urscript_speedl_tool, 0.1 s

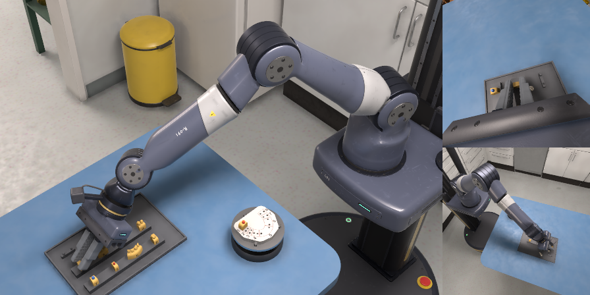R -282 1024 682, -52 72 -46, -66 0 75, 15. Base. Camera 1061, 0 72 70, 100 0 0

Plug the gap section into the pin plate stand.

speedl(in_tool([0.031, 0.000, -0.040, 0.00, 0.00, 0.00]), a=5)
rq_move(233)
set_base([0.000, 0.000, 0.00])
